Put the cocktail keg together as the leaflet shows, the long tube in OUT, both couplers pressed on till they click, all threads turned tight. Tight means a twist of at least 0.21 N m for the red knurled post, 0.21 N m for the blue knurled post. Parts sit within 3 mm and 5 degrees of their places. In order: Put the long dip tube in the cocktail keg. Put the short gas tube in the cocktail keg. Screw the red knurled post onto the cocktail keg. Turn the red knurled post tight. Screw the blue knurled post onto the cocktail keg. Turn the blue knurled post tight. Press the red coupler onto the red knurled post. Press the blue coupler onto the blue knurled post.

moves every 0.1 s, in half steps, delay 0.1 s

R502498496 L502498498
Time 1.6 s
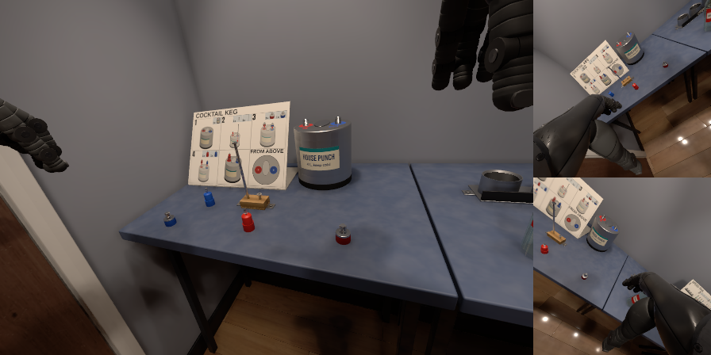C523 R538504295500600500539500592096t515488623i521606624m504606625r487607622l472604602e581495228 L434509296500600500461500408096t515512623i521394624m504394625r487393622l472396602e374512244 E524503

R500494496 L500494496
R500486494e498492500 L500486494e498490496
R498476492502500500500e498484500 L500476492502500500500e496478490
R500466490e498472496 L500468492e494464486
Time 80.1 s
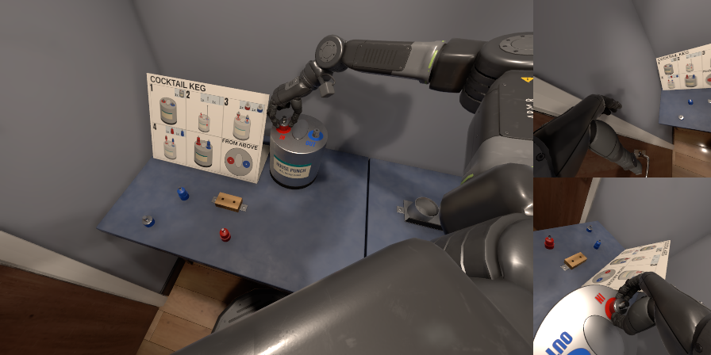C554 R515611383501600500402500517023t516528624i524566626m507566625r490542557l478541552e592544331 L384511281500600500539500408096t515512623i521394624m504394625r487393622l472396602e390497188 E477554

R502500502502556502500e511466487
R502500502500528500500
R502500502500508500500
hold
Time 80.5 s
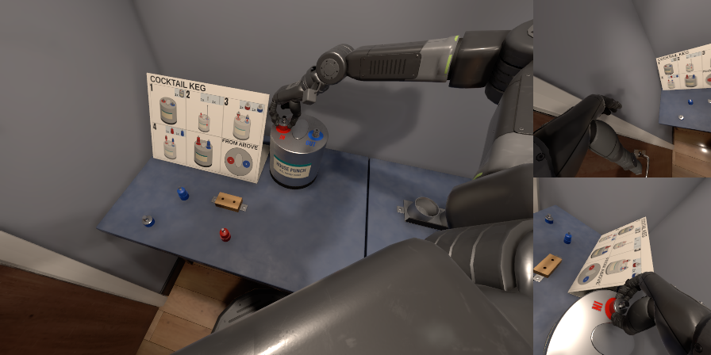C554 R515610383500600501412499548023t517528624i524566626m507566625r490542556l478542551e595538328 L384511281500600500539500408096t515512623i521394624m504394625r487393622l472396602e390497188 E477554

hold
R502500502500498498500t500509498i499495499m500495499
Rt500501500i500499500m500499500
R502500502500496498500t500499500i500501500m500501500
R502502502500492500500t500499500i500501500m500502500
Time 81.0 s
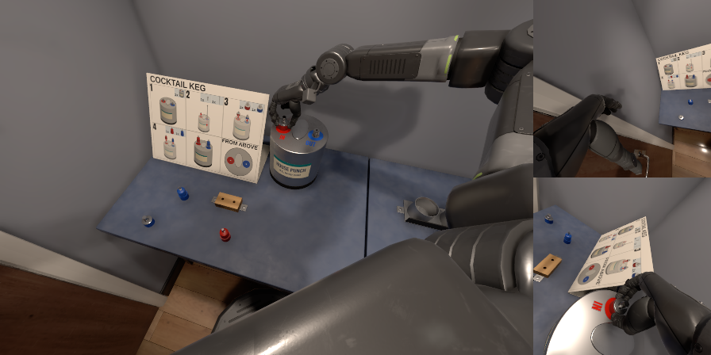C554 R515610383500600501412500548025t517527625i524567626m507566626r490542556l478542551e595538328 L384511281500600500539500408096t515512623i521394624m504394625r487393622l472396602e390497188 E477554

R502502502500472500500t500498500i500502500
R502500500500448500500t500498500i500502500m500503500
R502498500500426498500t499494500i499506500m500506500r500498502l500499501
R500498500500412500500i499505499r500498506l501498505
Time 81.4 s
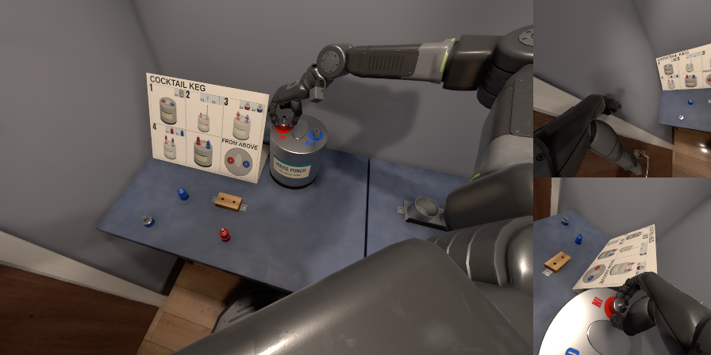C554 R515611383500600501404500530030t517525625i525570626m507569626r490542556l478542551e594542329 L384511281500600500539500408096t515512623i521394624m504394625r487393622l472396602e390497188 E477554

R498498500500402500500t499497499i499503499l500499503
R498498498500398500500t499499500l501499505
R498498498500394500500t499500500i500499500m500500499r500500502l501499504
R500500498500394500500r500500502
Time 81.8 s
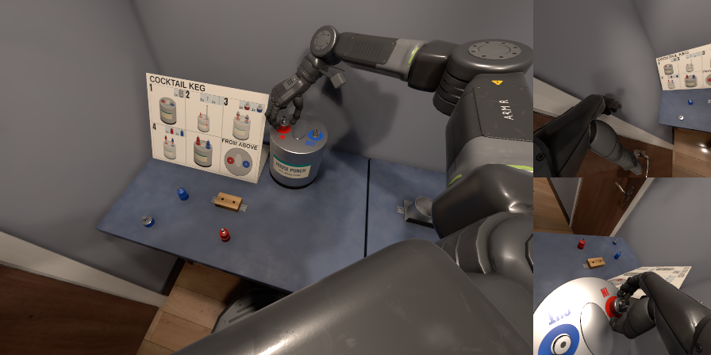C554 R515610383500600501407500463039t516520624i523574625m507574626r490540562l478540555e582549335 L384511281500600500539500408096t515512623i521394624m504394625r487393622l472396602e390497188 E477554

R500500500500396498500r500500502l500499502e380506536
R500498500500396498500r500500502e371492528
R500496500502394496500r500500502l500500501
R500494500502396496500r500500502
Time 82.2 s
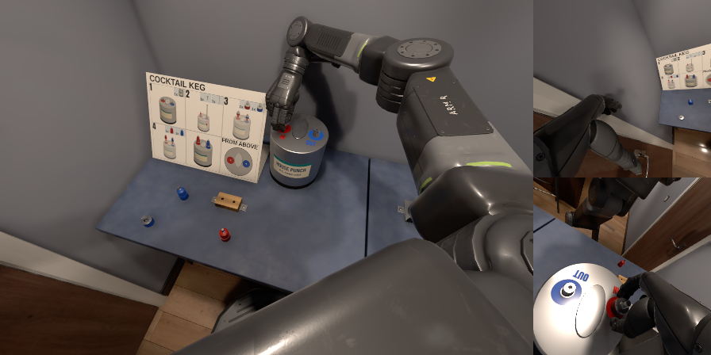C554 R515611382498600500457499410038t515520625i524573625m507573625r490540564l479539559e559550341 L385511281500600499539500408096t515512623i521394624m504394625r487393622l472396602e390497188 E477554

R502498498502408496500
R504498500502426498500
R506496500502454498500
R504498500
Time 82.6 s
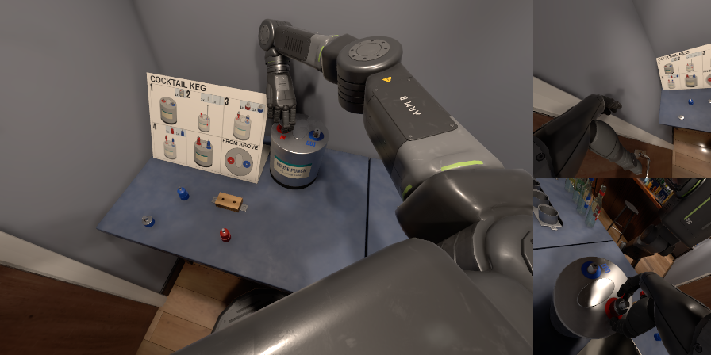C554 R515611383499600500521500402038t515520625i524573625m507573625r490540566l479539559e544551342 L385511281500600499539499408096t515512623i521394624m504394625r487393622l472396602e390497188 E477554

R502498500500496498500
hold
hold
Rt500502500i500499500m500499500
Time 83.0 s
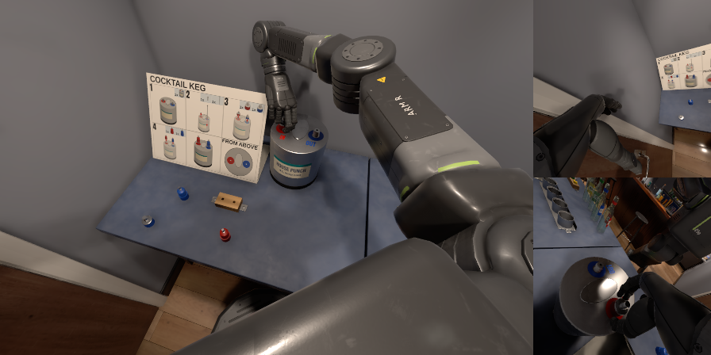C554 R515610383500600499529500404038t515520625i524573625m507573625r490540566l479539559e541551342 L385511281500600499539500408096t515512623i521394624m504394625r487393622l472396602e390497188 E477554

Rt500506500i500496500m500496500
hold
Rt500505500i500496500m500496500
Rt500505500i500496500m500496500
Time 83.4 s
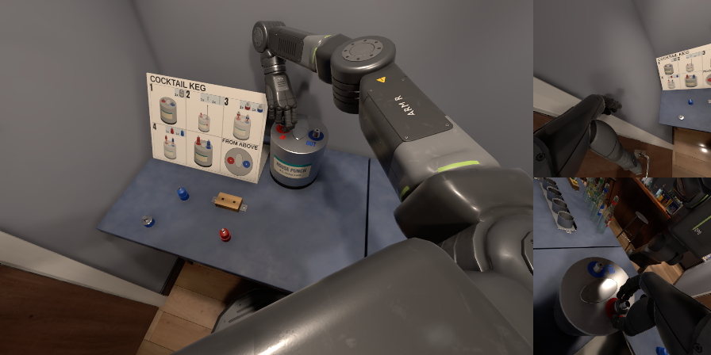C554 R515610383500600500529500404030t515525625i524570625m507570625r490540566l479539559e542551342 L385511281500600499539500408096t515512623i521394624m504394625r487393622l472396602e390497188 E477554

Rt500505500i500496500m500496500
Rt499500500i500496500m499500500
Rt500504499i500499500m500499500
Rt500510497i499497499m500496498r500500498l500500499
Rt501516495i499495498m500493497r500500497l501500497
Rt501517495i499493498m499492497r500500497
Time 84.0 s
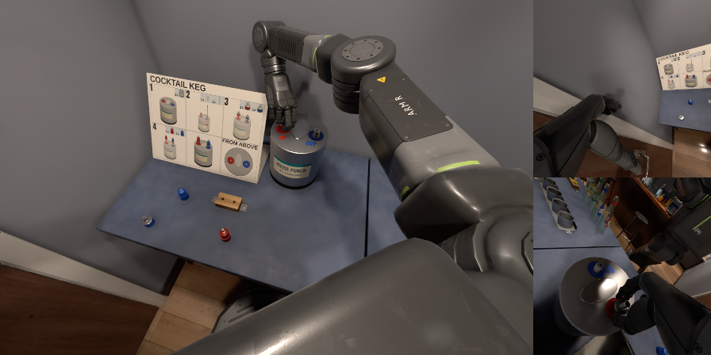C554 R515610383500600500529500404025t515527625i524567625m507568625r490540566l479539559e542550342 L385511281500600499539500408096t515512623i521394624m504394625r487393622l472396602e390497188 E477554

R502498498502520500500r500500497l501501497
R504498498502546500500t501515496r500500497e524496501
R504498498500574502500m500492498r500500497l500500498
R502498498500594502500r500500497l500500498
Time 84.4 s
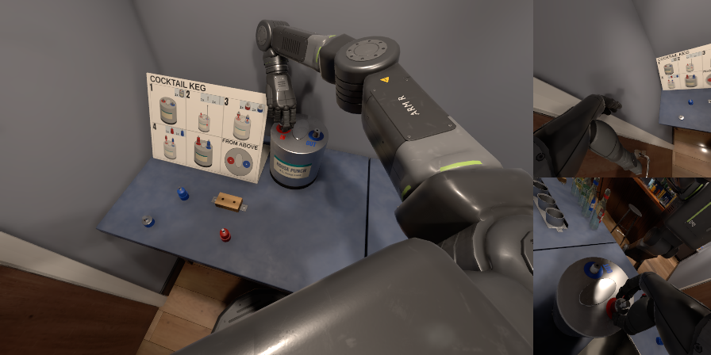C554 R515611383500600500514500401024t515529624i524566625m506568625r490540562l479540556e544550342 L385511281500600499539500408096t515512623i521394624m504394625r487393622l472396602e390497188 E477554

R502500498500604502500
R502500498500606502500r500501497l500501498e619492482
R502498498500606502500
R502500498500606502500
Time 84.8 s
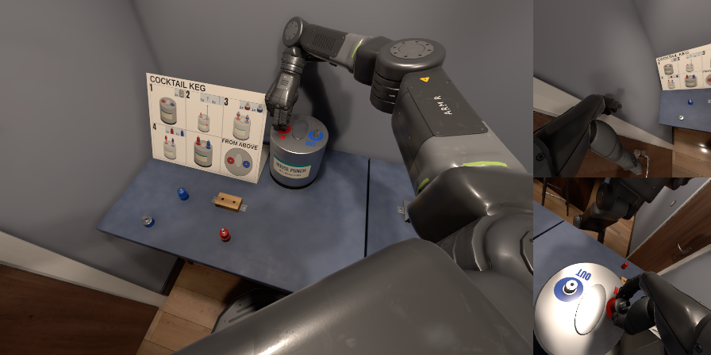C554 R515611383500600500447500415024t515529624i524566625m506568625r490540559l479540553e563550341 L384511281500600500539500408096t515512623i521394624m504394625r487393622l472396602e390497188 E477554

R502500500500606502500r500501499l500501499e612484457
R500500500502606500500
R500500500502602500500
R500500500502594502500i499493498r499501499l500500499e562474461 Le502500500
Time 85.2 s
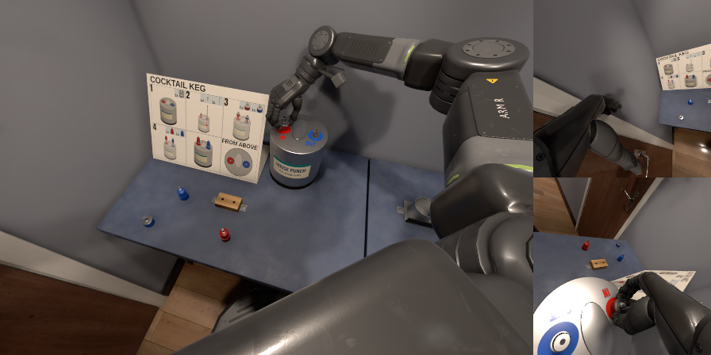C554 R515611382500600500403501476024t515529624i524566625m506568625r490541557l478541552e585547334 L384511281500600500539500408096t515512623i521394624m504394625r487393622l472396602e390497188 E477554

R500500502500584502500
R500500502500574502500
R500500502500556502500e511466487
R500500502500530502500
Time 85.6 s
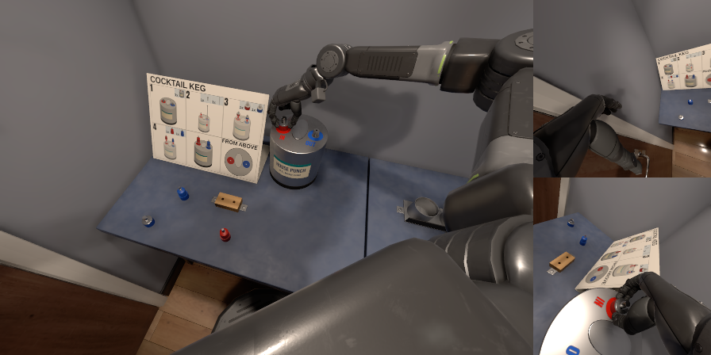C554 R515611382500600501407500536023t515529624i524566625m506568625r490542556l478542551e595541328 L384511281500600500539500408096t515512623i521394624m504394625r487393622l472396602e390497188 E477554

hold
hold
hold
R502500502500498498500t501508498i499496499m500496499
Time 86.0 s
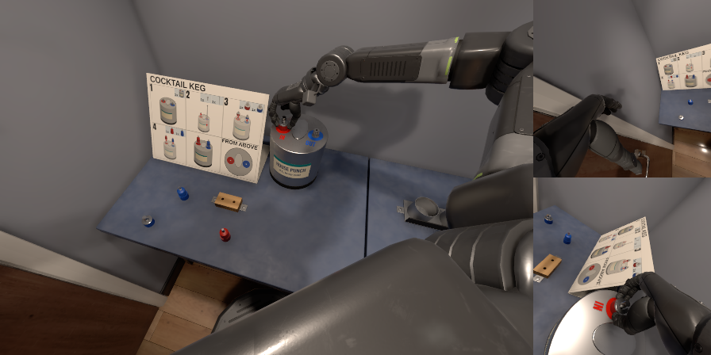C554 R515611382499600501412499548023t515529624i524566625m506568625r490542556l478541551e596538328 L385511281500600500539500408096t515512623i521394624m504394625r487393622l472396602e390497188 E477554

Rt500501500i500499500m500499500
R502500502500496498500t500499500i500501500m500501500
R502500502500492500500t500499500i500502500m500502500
R502500502500472500500t500498500i500502500m500502500
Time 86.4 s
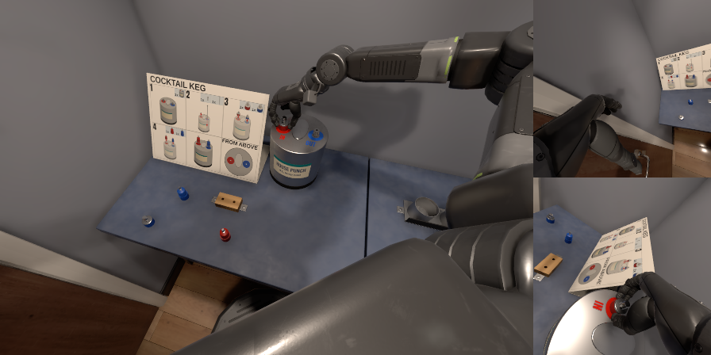C554 R515611382500600501411499546027t516527625i524568625m506569626r490542556l478541551e596538328 L385511281500600500539500408096t515512623i521394624m504394625r487393622l472396602e390497188 E477554

R502500502500450500500t499498500i500502500m500503500
R500498500498426498500t499494500i500505500m500504500r500498502l500499501
R500498500498412498500i499506500m500503500r500498506l501498505
R498498500500402500500l500499504
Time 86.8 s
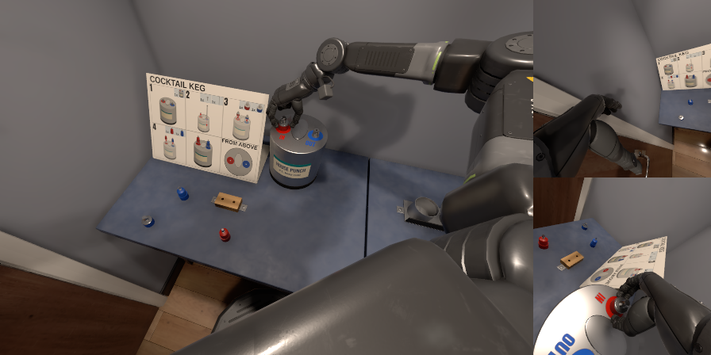C554 R515611382501600501400501508035t515523625i524572625m506573626r490541557l478541552e593544330 L384511281500600500539500408096t515512623i521394624m504394625r487393622l472396602e390497188 E477554

R498498500500396502500i499500500l501499503
R498498500500394500500i500498500r500500502l500500502
R500498500500394498500r500500502
R500500500500396498500l500500502e380506536
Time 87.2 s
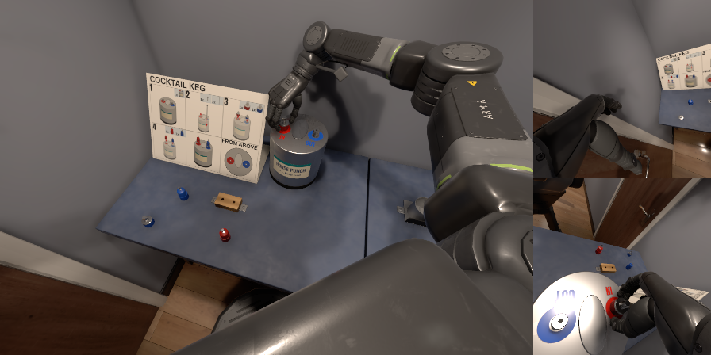C554 R515611383499600501421500439038t515520625i523574625m506574626r490540562l478540556e577550337 L384511281500600499539500408096t515512623i521394624m504394625r487393622l472396602e390497188 E477554

R500500498500396498500r500500502
R500498498502394498500r500500502l501500502e379494520
R502496500502394496500r500500502
R502494500502408496500
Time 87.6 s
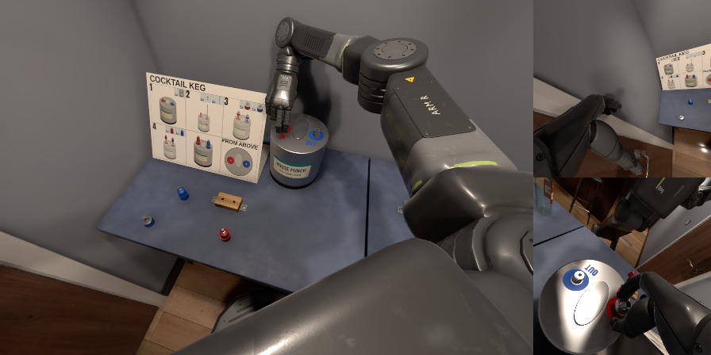C554 R515611382498600500484500401038t515520625i523573625m506574626r490540565l478539558e554552342 L385511281500600499539500408096t515512623i521394624m504394625r487393622l472396602e390497188 E477554

R502498500502426496500l500500501
R504496500502454498500
R504498500500480498500
hold
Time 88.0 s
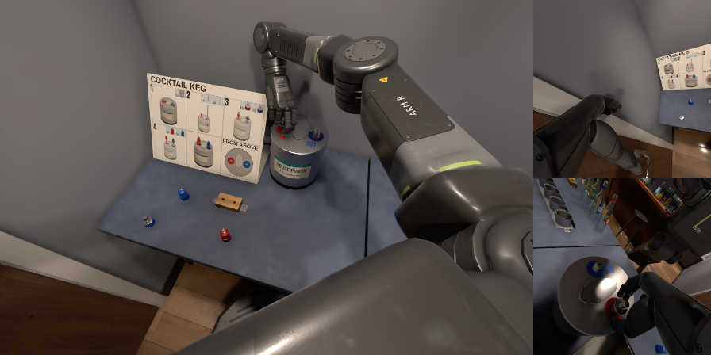C554 R515611382499600500529500404038t515520625i523573625m506574626r490540566l478539559e543551342 L384511281500600499539500408096t515512623i521394624m504394625r487393622l472396602e390497188 E477554

hold
Rt500502500i500499500m500498500
Rt500506500i500495500m500494500
hold
Rt500505500i500495500m500494500
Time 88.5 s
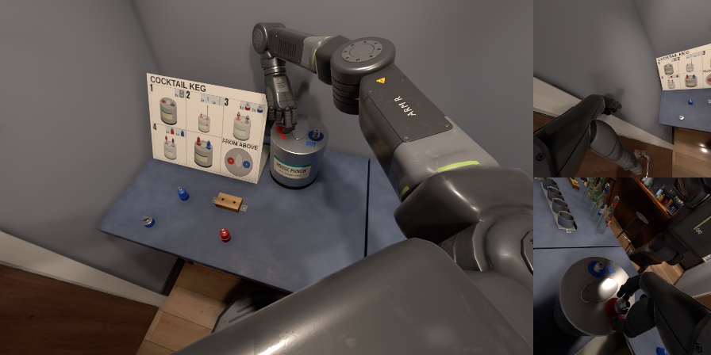C554 R515611383500600500529500404034t515522625i523571625m506571626r490540566l478539559e542551342 L384511281500600499539500408096t515512623i521394624m504394625r487393622l472396602e390497188 E477554

Rt500505500i500495500m500494500
Rt500500499i500495500m500499500
Rt500503499i500499500m500498499
Rt501509498i500498499m500495498r500500499l501500499
R502498500t501513497i499496498m500493497r500500497l501500497
hold
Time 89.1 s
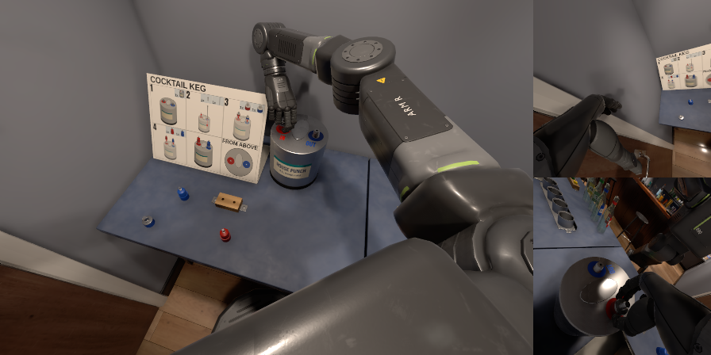C554 R515611383500600500529500404026t515526624i524567626m506567626r490540566l478539559e542551342 L384511281500600499539500408096t515512623i521394624m504394625r487393622l472396602e390497188 E477554

R502498498500502500500i499495499r500500497l501500497
R502498498502524500500m499493498r500500497
R504498498502552500500t501512497l500500498
R504498498500582502500i499494499r500500497l500500498e556502501
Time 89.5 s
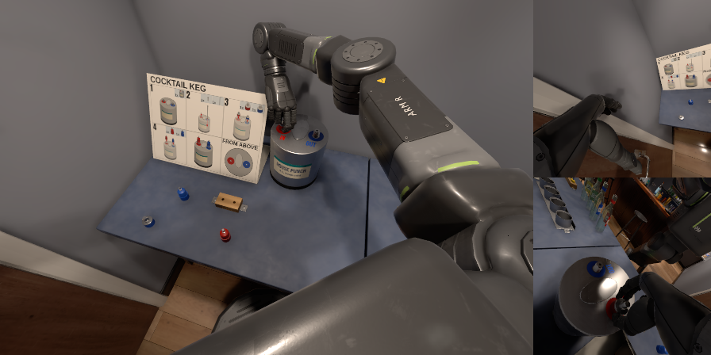C554 R515611383500600500524500403024t515527624i524566625m506567625r490540562l479540556e543551342 L384511281500600499539500408096t515512623i521394624m504394625r487393622l472396602e390497188 E477554

R504498498500604502500m500492497l500500498
R504498500502616502500t501514496i499494498r500501497l500501498e622490488
R504498500502616502500t502516496i499493498m500491497l500501498
R502498498500604502500r500501498
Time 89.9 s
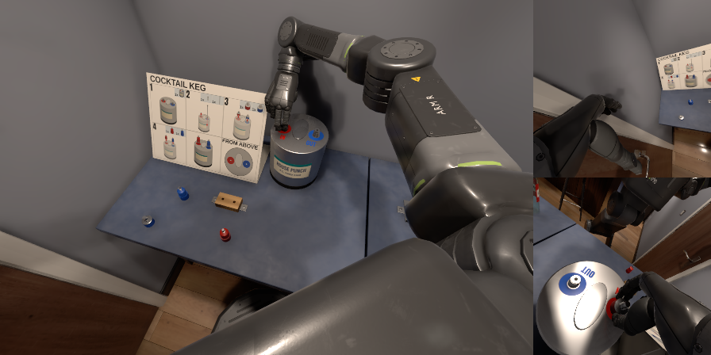C554 R515611382501600501456501410024t515528624i523566625m506566626r490540559l479540553e560550342 L385511281500600499539500408096t515512623i521394624m504394625r487393622l472396602e390497188 E477554

R502498498500586504500t501515496r500501499l500501499e597490470
R502498500500552502500
R502498500500520502500
Rr500501499l500501499
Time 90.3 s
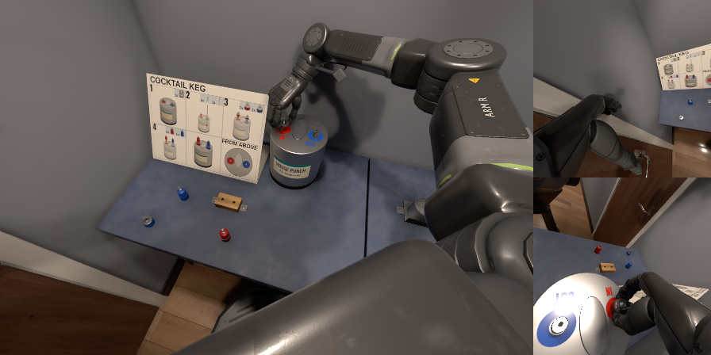C554 R515611382500600500413500451024t515528624i523566625m506567626r490541557l478541551e578549337 L384511281500600499539500408096t515512623i521394624m504394625r487393622l472396602e390497188 E477554

R500498500502500500500
hold
hold
R502498500
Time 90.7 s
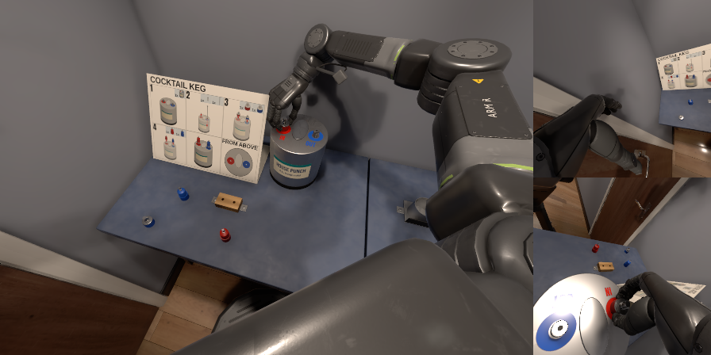C554 R515611382500600501412500452023t515528624i523566625m506566626r490542556l478542551e579549337 L384511281500600499539500408096t515512623i521394624m504394625r487393622l472396602e390497188 E477554

hold
Rt501509498i499495499m500494498r500501500
Rt500502500i500499500m500499500r500501500
R502498500500498500500t500499500i500501500m500501500r500499500
R502498500500496500500t500499500i500502500m500501500r500499500
R502500500500486500500t500498500i500502500m500502500
R500500500500464500500t500497500i500502500m500502500
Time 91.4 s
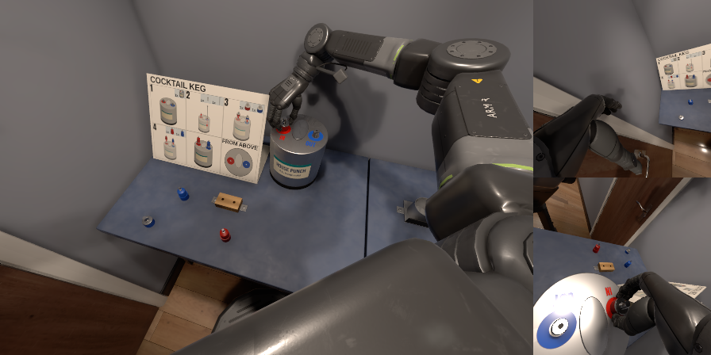C554 R515611382500600501413500450028t515526624i524569626m506569626r490542556l478542551e579549337 L384511281500600499539500408096t515512623i521394624m504394625r487393622l472396602e390497188 E477554

R500500500500436500500t500494500i500505500m500506499r500499502l501498502
R498498500500410498500r500499503l500499503
R498498498500394498500i500502500m500503499r500499507l501498506e377506528
R498496498500388498500m501500500l500499504
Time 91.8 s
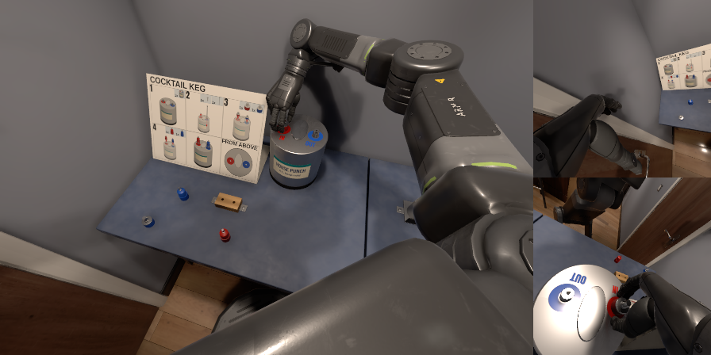C554 R515611383499600501448500414038t515521624i524574626m506574625r490541559l478541553e566551340 L384511281500600499539500408096t515512623i521394624m504394625r487393622l472396602e390497188 E477554

R500496498500392498500m500499500r500500504
R500496498498410498500r500500502l500500502
R502498498500436498500r500500502
R502498498500466498500r500500502e478488497
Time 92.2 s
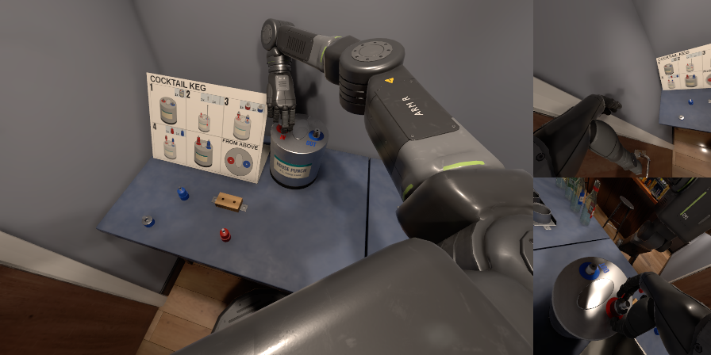C554 R515611383499600500515500401038t515520624i524573626m506574625r490540564l478540557e545551342 L385511281500600499539500408096t515512623i521394624m504394625r487393622l472396602e391497188 E477554

Rl500500501
hold
Rl500500501
Rt500505500i500495500m500495500l501499501
Ri500494500
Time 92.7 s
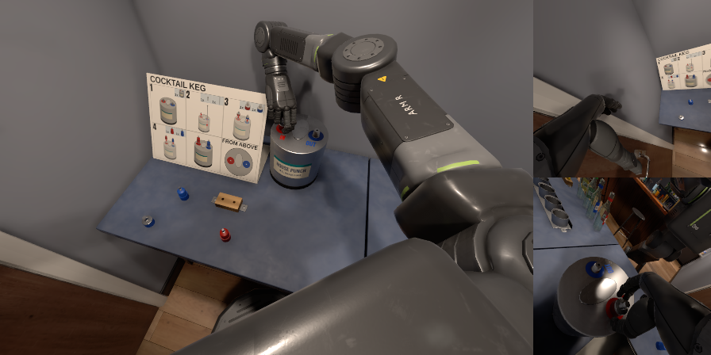C554 R515611383500600500524500403038t515520624i524573626m506574625r490540566l478540559e542550342 L384511281500600499539500408096t515512623i521394624m504394625r487393622l472396602e390497188 E477554

Rt500505500i500494500m500495500
Rt500504500i500494500m500495500
Rt500504500i500494500m500495500
Rt500502499i500497499m500499499
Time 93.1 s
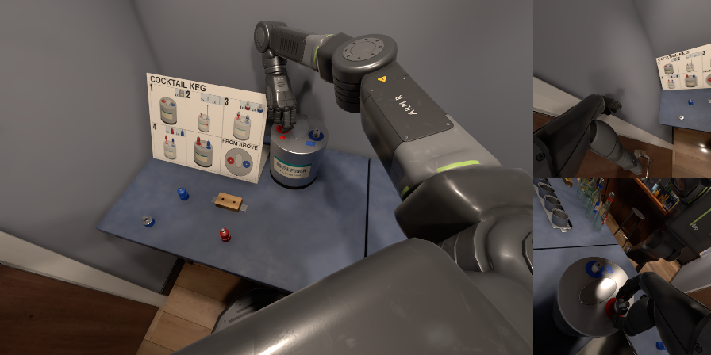C554 R515611382500600500524500403026t515526625i524566626m506567626r490540566l479539559e542550342 L384511281500600499539500408096t515512623i521394624m504394625r487393622l472396602e390497188 E477554

Rt501514496i499493497m500494497r500500498l500501499
Rt503526491i498488495m500489495r500500497l500500497
Rt503530489i497485495m499486495
Rr500500497l501500497
Ri498484495m500486494r500500497
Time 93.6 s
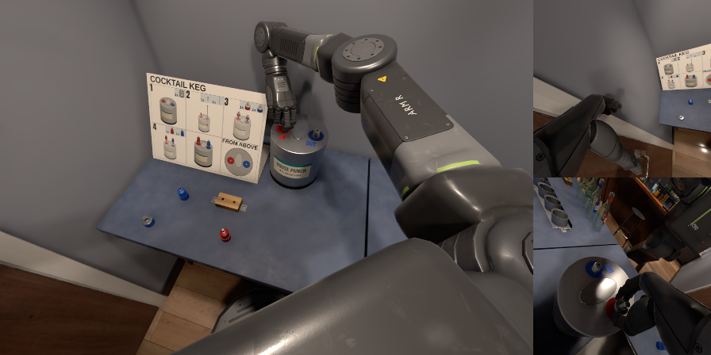C554 R515611382500600500524500403023t515528624i524565625m506566625r491540563l479539557e542550342 L385511281500600499539500408096t515512623i521394624m504394625r487393622l472396602e390497188 E477554

Rl501501498
Rr499500497l500500498
R502498500500504500500
R504498500500518500500t503529489r500501497l500500498
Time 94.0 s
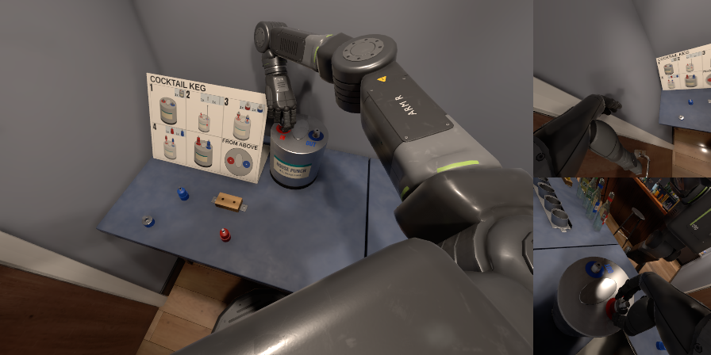C554 R515611382500600500524500403022t515528624i525564625m507566625r490540560l479540554e542550342 L385511281500600499539500408096t515512623i521394624m504394625r487393622l472396602e390497188 E477554

R504498500500534500500
R504498500502548500500
R502498498502556500500r499501499l500501499
R502496498500558502500
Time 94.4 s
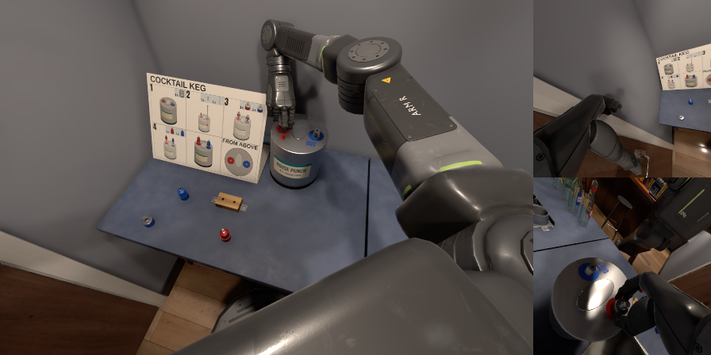C554 R515611383501600500503500400022t513528624i525564625m507567625r491541557l479540552e545551342 L385511281500600499539500408096t515512623i521394624m504394625r487393622l472396602e390497188 E477554

R502496500500560502500
R502498500500558502500t507529489r500501499l500501499e562492493
R502496500500560502500
R500496500500560500500
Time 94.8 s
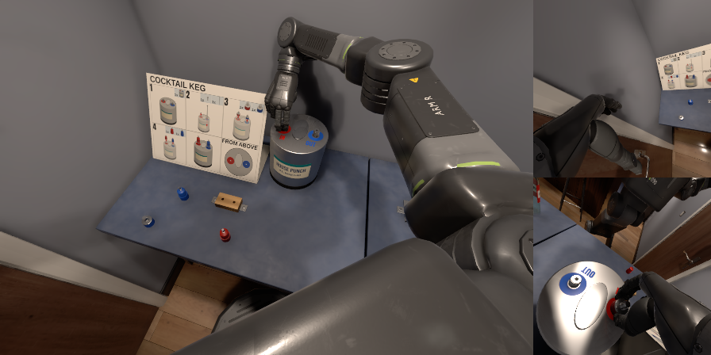C554 R515611382500600500462500408022t512529624i525564625m507567625r490542557l478541551e557551342 L384511281500600499539500408096t515512623i521394624m504394625r487393622l472396602e390497188 E477554

R500496500502560500500
R500496500502560502500t510529489m498485494r500501500
R500496500502556502500
R500496500500548502500e551488482
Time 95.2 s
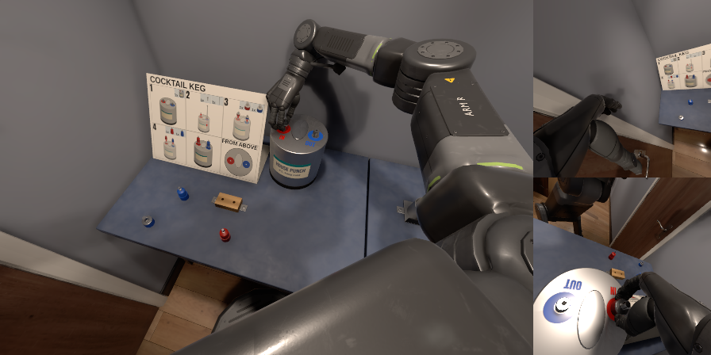C554 R515611382501600500427501432021t510529623i525563625m507567625r490543556l478542551e571550339 L384511281500600499539500408096t515512623i521394624m504394625r487393622l472396602e390497188 E477554

R500496500500536502500t514528489
Rt516529489i496487495
hold
Rt518529488
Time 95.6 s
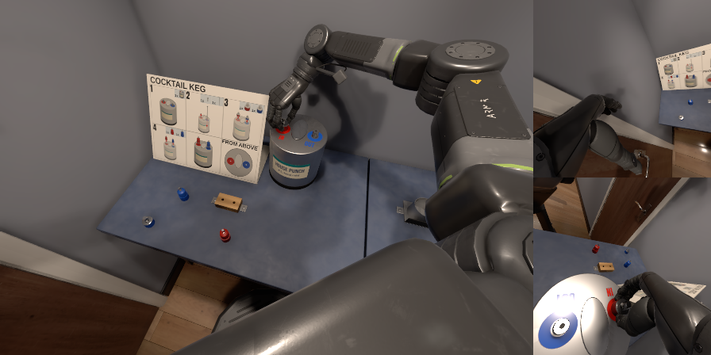C554 R515612382500600500412500452020t508529623i525562625m506567625r490543556l478541551e579549337 L384512281500600499539500408096t515512623i521394624m504394625r487393622l472396602e390497188 E477554

hold
Rt512518495i498492498m500490497
Rt501503500i500498500m500498500
R498498500t499499500i500501500m500501500
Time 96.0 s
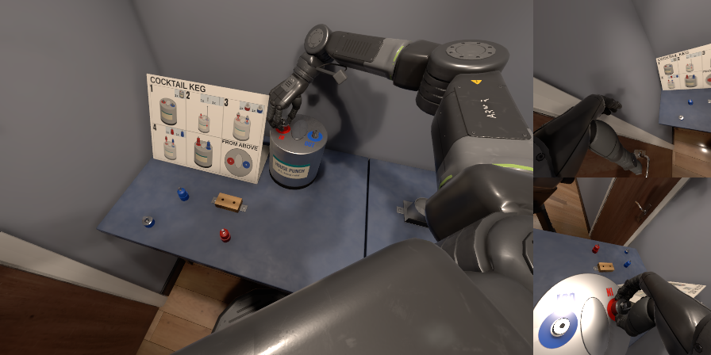C554 R515612382500600500412500452021t509529623i525562625m506567625r490543556l478541551e579549337 L384512281500600499539500408096t515512623i521394624m504394625r487393622l472396602e390497188 E477554

Rt500499500
R500500500t500499499i499502499m500502499
Rt500498500i500502500m500503500
R502490498t503493500i500509500m500507500r500498502l500499502
